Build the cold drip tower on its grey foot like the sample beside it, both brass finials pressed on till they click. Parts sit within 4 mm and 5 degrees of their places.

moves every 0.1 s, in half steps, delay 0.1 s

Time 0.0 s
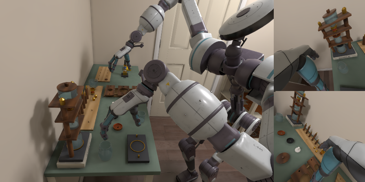C529 R479616537501600500412501453119t521486652i530630654m506630655e577484582 L494613375500600500588500548119t522514652i530370654m506370654e601598319

hold
B499500495
B496501484
B493502467
B490502452
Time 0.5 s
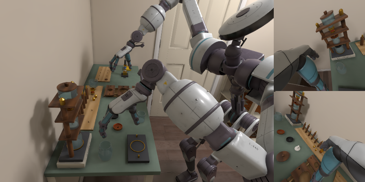C529 R482616542501600500411501455119t521486652i530630654m506630655e580484583 L491614379500600500589500545119t522514652i530370654m506370654e599598320

B487503439
B485503431
B484504427
B484503428
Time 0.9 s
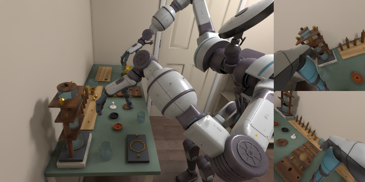C529 R502616574501600500404501472119t521486652i530630654m506630655e603484596 L483613412500600500596500528119t522514652i530370654m506370654e580598333

B485503434
B487503443
B490503456
B494501471
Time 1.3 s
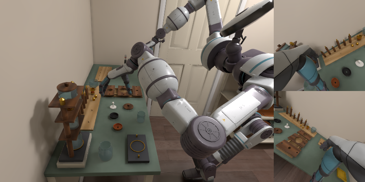C529 R529616602500600499401500490119t521486652i530630654m506630655e634484606 L481613447500600499599500511119t522514652i530370654m506370654e560598352

B498500487
hold
hold
hold
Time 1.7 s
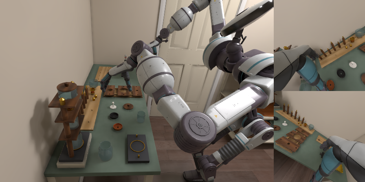C529 R534616607500600499400500493119t521486652i530630654m506630655e643484607 L480613453500600500600500507119t522514652i530370654m506370654e555598358

hold
hold
hold
hold
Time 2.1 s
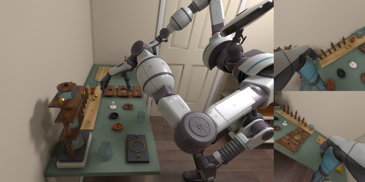C529 R535616607501600500400501493119t521486652i530630654m506630655e642484607 L481613453500600500600500507119t522514652i530370654m506370654e555598358

hold
hold
hold
hold
R496500498500500502500
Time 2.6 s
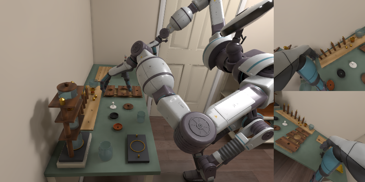C529 R534616607501600500400501493119t521486652i530630654m506630655e642484607 L480613453500600500600500507119t522514652i530370654m506370654e555598358

R491498493498500504500
R483494488495498505500
R478492483495498509500
R472490480494498513500
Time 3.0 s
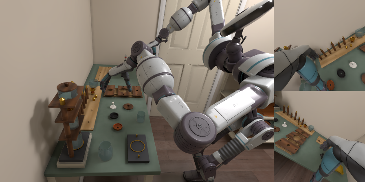C529 R533616605498600498400498493119t521486652i530630654m506630655e643485608 L480613453500600500600500507119t522514652i530370654m506370654e555598358

R467486476494498515500
R461482473492498517500
R457478470490498519500
R453476470489500521500
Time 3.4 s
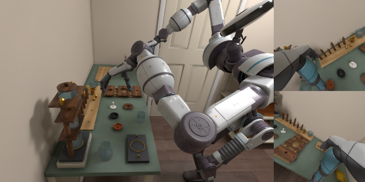C529 R525613600488599494401488492119t521486652i530630654m506630655e644490613 L481613453500600500600500507119t522514652i530370654m506370654e555598358

R451472470491500523500e506538535
R450468467491502523500e507546539
R451466470491504521500e511554544
R453464472491506521500e509560543
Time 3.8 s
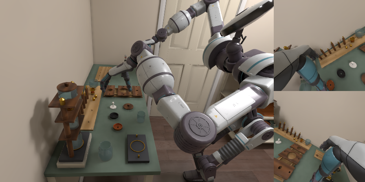C529 R515607594473596487404472493119t521486652i530630654m506630655e645497620 L480613453500600500600500507119t522514652i530370654m506370654e555598358

R455462474490506519500e508564545
R457464474490506517500e504568545
R461466475492508515500e503570543
R467470476493508511500e501572542
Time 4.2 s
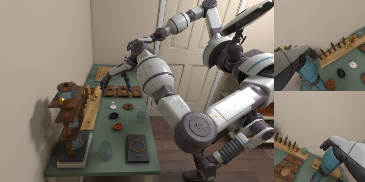C529 R504599588461590482408460499119t521486652i530630654m506630655e647509628 L481613453500600500600500507119t522514652i530370654m506370654e555598358

R473470474491506509500e499576540
R477474473491504505500e497576538
R483482472494504501500e491582535
R489490474497504496500e489588535
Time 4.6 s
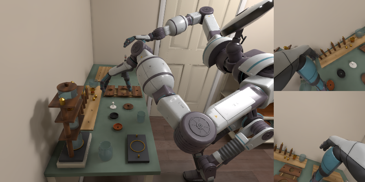C529 R498593582455587479411455506119t521486652i530630654m506630655e646523636 L481613453500600500600500507119t522514652i530370654m506370654e555598358

R494506483501504490500e486594534
R501524494506504487500e482594530
R506538501510504483500e477592523
R510544499512502481500e475588519
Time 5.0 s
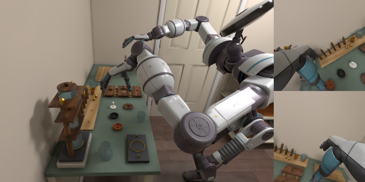C529 R497593579459589481409460509119t521486652i530630654m506630655e643542643 L480613453500600500600500507119t522514652i530370654m506370654e555598358

R513546494513498479500e474582515
R516544488513494477500e470574510
R518542482513490477500e465576506
R521536478513488477500
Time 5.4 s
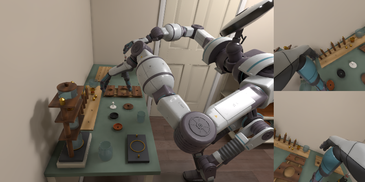C529 R500603578473595488404473505119t521486652i530630654m506630655e638558646 L481613453500600500600500507119t522514652i530370654m506370654e555598358

R521530475513488479500
R523526475511486479500
R521524475508486481500
R519518476508486485500
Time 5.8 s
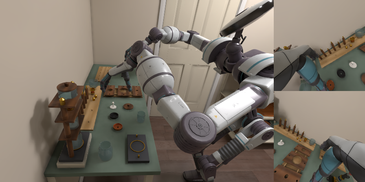C529 R505610573488599494401488494119t521486652i530630654m506630655e631571646 L480613453500600500600500507119t522514652i530370654m506370654e555598358

R517514480508486487500
R514510484505488489500e476524495
R512506487503492490500
R507504489503494494500
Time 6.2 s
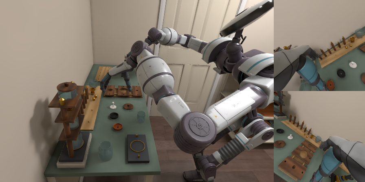C529 R509613569498600499401498484119t521486652i530630654m506630655e625578645 L480613453500600500600500507119t522514652i530370654m506370654e555598358

R505504495
hold
hold
hold
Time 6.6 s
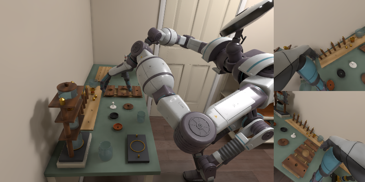C529 R510614568500600500402500481119t521486652i530630654m506630655e624580645 L480613453500600500600500507119t522514652i530370654m506370654e555598358

hold
Li501500500m501500500
Li503500500m502500500
Li503500500m503500500
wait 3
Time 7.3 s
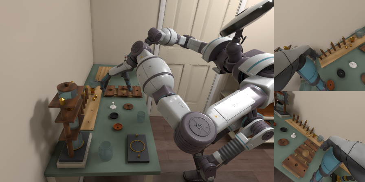C529 R510614568500600500402500481119t521486652i530630654m506630655e624580645 L480613453500600500600500507119t522514652i533371654m509370654e555598358

hold
L496500499i501501501
L480506501500502500500t500497501i501507501m500504500
L457514503500504500500t500493501i500510501m500507500
L433522504500508500500t500490501i500510500m500510500
L413526503500512500500t500490500m500510500
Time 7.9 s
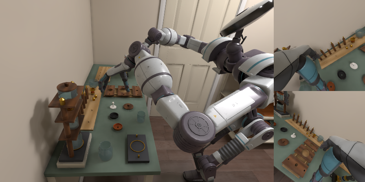C529 R511614568500600500402500481119t521486652i530630654m506630655e624580645 L476614453500600500600500506114t522510653i534379656m509374654e555599359

L405528504500514500500t500490500i500505499m500511500e482498530
L403528504500516502500t500490500i500507499m500511500e482496530
L403526504500516502500t500490500i500510500m500511500e479498538
L403526504502516502500t500489500i500510500m500510500e479500542
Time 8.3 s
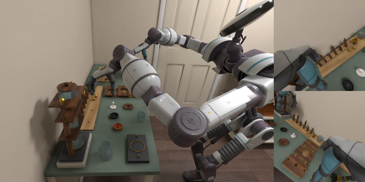C529 R510614568500600500402500481119t521486652i530630654m506630655e624580645 L458620454501600499600499496088t522497653i533388655m509388654e551598366

L401524505501514504500t500489500i500510500m500510500e476496547
R500500500 L403522504499514504500t500489500i500510500m500510500e475494551
L409524502500512502500t500490500i500511500m500511500e475492555
L419522504502508502500t500491500i500511500m500511500
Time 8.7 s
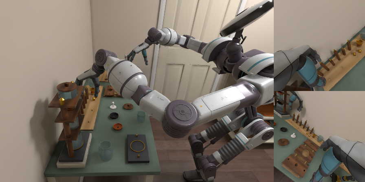C529 R510614568500600500402500481119t521486652i530630654m506630655e624580645 L438625455501600499599499485061t522483653i533401655m509401655e546597376

L441518503501504504500t500491500i500511500m500511500
L465516504t500491500i500505500m500505500
L484510502t500498500i500504500m500504500
L494506501t500497500
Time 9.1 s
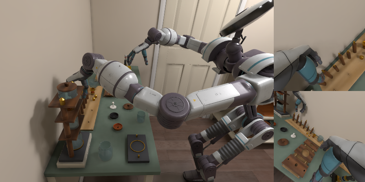C529 R510614568500600500402500481119t521486652i530630654m506630655e624580645 L425630455501600499598499481037t522472653i533414655m509414655e542596386

L498502498t500498499i500503499m500502499
Lt500489498i500506499m500506498
Lt499500500i500499500m501500500
Lt500495500i500501500m500502500
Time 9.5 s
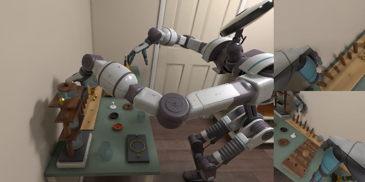C529 R511614568500600500402500481119t521486652i530630654m506630655e624580645 L424630455500600499598500481028t522467652i533418654m509418654e542597386

Lt500504501i500497501m500497501
hold
Li500498500
hold
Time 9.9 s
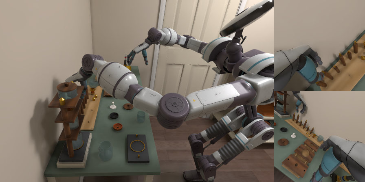C529 R511614568500600500402500481119t521486652i530630654m506630655e624580645 L424630455500600499598500481031t521468653i534416655m509416654e542597386

L500502500
L502512500498500500500
L504522499
L502526498
L500526498
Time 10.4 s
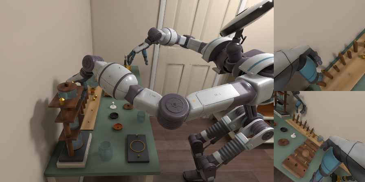C529 R511614568500600500402500481119t521486652i530630654m506630655e624580645 L424633455500600498598500481032t521468653i534416654m509416654e542598386

L500534500
L500542500
L500540500
L500532500t500498500i500501500m500501500e504510497
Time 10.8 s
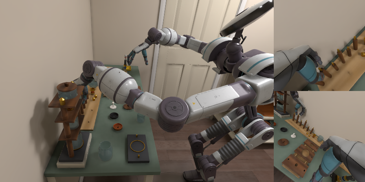C529 R511614568500600500402500481119t521486652i530630654m506630655e624580645 L424640455500600498598500481032t521468653i534416654m509416654e543602386

L500522500t500494500i500504500m500505500
L500514500
Lt500496500i500504500m500505500
Lt500496500i500504500m500505500
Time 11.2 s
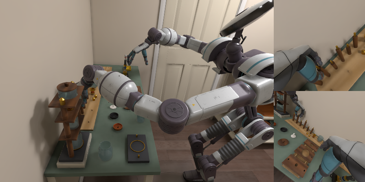C529 R511614568500600500402500481119t521486652i530630654m506630655e624580645 L424645455500600498598500481024t522464653i534419654m509420654e544603386

L500500500t500496500i500504500m500505500
Lt500496500i500504500m500505500
Lt500501500i500505500m500499500
Li500505500m500499500
